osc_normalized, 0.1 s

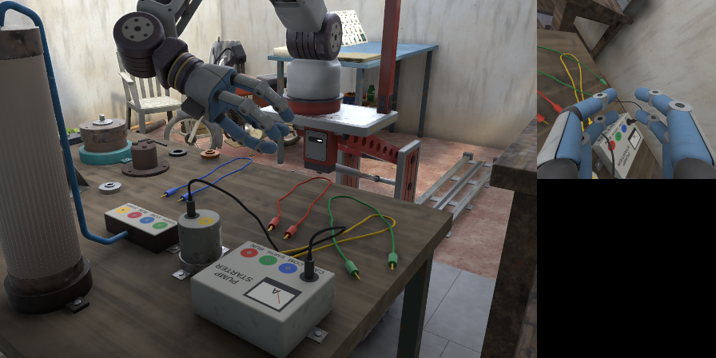R 879 312 207, -23 86 -45, 50 50 71, 24, tips 18 -20 146, 18 20 146, -18 20 146, -18 -20 147. Camera 1405 703 395, -73 -57 -38, -61 80 -1

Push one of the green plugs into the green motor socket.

[-0.019, 0.059, -0.015, -0.051, -0.065, 0.080, 0.62, 0.000, 0.000, 0.000, 0.000, 0.000, 0.000, 0.000, 0.000, 0.000, 0.000, 0.000, 0.000]
